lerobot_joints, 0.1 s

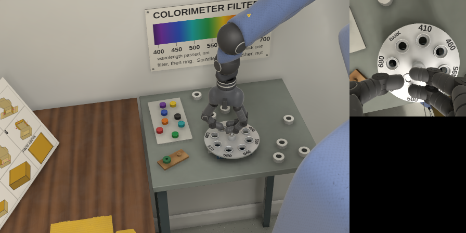R joints 119 20 -121 118 -60 14 -47, 644 -23 94, 1 1 -100, -62 -79 -1, 6, tips 0 -17 160, 15 11 161, -15 12 161. Torso joints 650. Camera -438 681 1226, 69 -33 -64, -47 -88 -5
{"j1.pos": 118.8, "j2.pos": 20.2, "j3.pos": -120.8, "j4.pos": 118.2, "j5.pos": -59.9, "j6.pos": 13.7, "j7.pos": -47.3, "grip.pos": 4, "thumb_x.pos": 0.0, "thumb_y.pos": -17.1, "thumb_z.pos": 159.7, "index_x.pos": 15.2, "index_y.pos": 11.4, "index_z.pos": 160.6, "middle_x.pos": -15.2, "middle_y.pos": 11.9, "middle_z.pos": 160.7, "t1.pos": 649.5}

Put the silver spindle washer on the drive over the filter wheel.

{"j1.pos": 119.2, "j2.pos": 21.7, "j3.pos": -121.6, "j4.pos": 119.5, "j5.pos": -60.1, "j6.pos": 13.7, "j7.pos": -48.0, "grip.pos": 0, "thumb_x.pos": 0.0, "thumb_y.pos": -12.5, "thumb_z.pos": 157.4, "index_x.pos": 15.2, "index_y.pos": 8.3, "index_z.pos": 159.0, "middle_x.pos": -15.2, "middle_y.pos": 8.6, "middle_z.pos": 159.0, "t1.pos": 649.1}
